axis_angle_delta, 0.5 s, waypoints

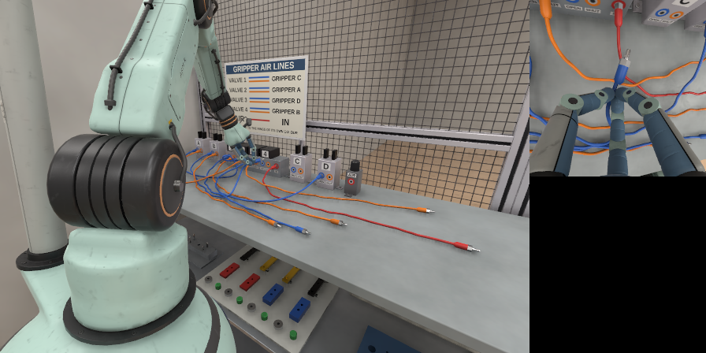R 513 265 106, 37 -21 -90, -45 -89 2, 0, tips 0 -14 147, 7 1 150, -3 1 148. Base. Camera -149 -323 366, 74 58 -34, 61 -79 -2

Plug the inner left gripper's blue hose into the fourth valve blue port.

position: 5.0 5.7 -3.2; rotation: -0.06 -0.07 1.00 18.1; gripper: 4.3; thumb: 0.0 2.8 -1.9; index: -3.9 -2.0 -3.8; middle: 3.5 -2.0 -3.4
base: 0.0 0.0 0.0
